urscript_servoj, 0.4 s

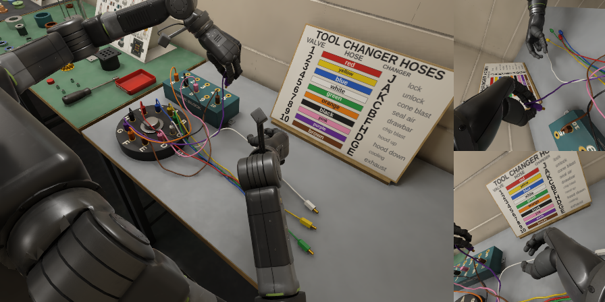R joints 21 42 -25 129 29 -60 102, 476 -132 138, 35 80 -49, 88 -47 -13, 19, tips 15 29 124, 24 63 125, 6 62 125, -10 40 66, -21 39 60. L joints 84 28 -67 82 91 -68 -48, 565 39 203, 35 -1 -94, 2 100 0, 6, tips 14 -35 124, 24 -57 126, 6 -54 125, -10 -43 56, -22 -42 51. Torso joints 314. Base. Camera 17 -406 645, 53 43 -73, 64 -77 0
servoj([0.3586, 0.7383, -0.4309, 2.2466, 0.5005, -1.0516, 1.7861]) # right
rq_move(205) # right
set_thumb([0.015, 0.029, 0.124]) # right
set_index([0.024, 0.063, 0.125]) # right
set_middle([0.006, 0.062, 0.125]) # right
set_ring([-0.010, 0.040, 0.066]) # right
set_little([-0.021, 0.039, 0.060]) # right
servoj([1.4611, 0.4817, -1.1711, 1.4243, 1.5870, -1.1782, -0.8309]) # left
rq_move(238) # left
set_thumb([0.014, -0.035, 0.124]) # left
set_index([0.024, -0.057, 0.126]) # left
set_middle([0.006, -0.054, 0.125]) # left
set_ring([-0.010, -0.043, 0.056]) # left
set_little([-0.022, -0.042, 0.051]) # left
set_torso([0.314])
set_base([0.000, 0.000, 0.0000])

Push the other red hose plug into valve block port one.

servoj([0.4660, 0.9101, -0.5032, 2.3061, 0.6298, -1.2269, 1.6403]) # right
rq_move(228) # right
set_thumb([0.015, 0.033, 0.123]) # right
set_index([0.023, 0.061, 0.125]) # right
set_middle([0.006, 0.059, 0.124]) # right
set_little([-0.021, 0.039, 0.059]) # right
servoj([1.4764, 0.5917, -1.2305, 1.5531, 1.3960, -1.1121, -0.4545]) # left
rq_move(255) # left
set_thumb([0.018, -0.045, 0.121]) # left
set_index([0.022, -0.046, 0.122]) # left
set_middle([0.007, -0.054, 0.125]) # left
set_little([-0.021, -0.042, 0.051]) # left
set_base([0.000, 0.000, -0.0001])
